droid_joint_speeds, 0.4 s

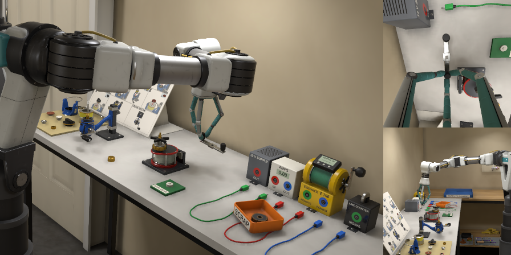R joints 86 37 -91 92 79 -81 -78, 680 -174 121, 14 1 -99, -69 72 -9, 11, tips 0 -12 197, 11 7 198, -10 5 198. Torso joints 375. Base. Camera -752 -937 715, 82 46 -33, 52 -85 9

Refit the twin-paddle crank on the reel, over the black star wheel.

[0.13, -0.26, 0.05, 0.28, 0.11, -0.27, 0.53, 0.94, 0.000, -0.003, 0.003, 0.000, 0.000, 0.000, 0.001, 0.005, 0.001, 0.002, 0.000, 0.000, 0.000]
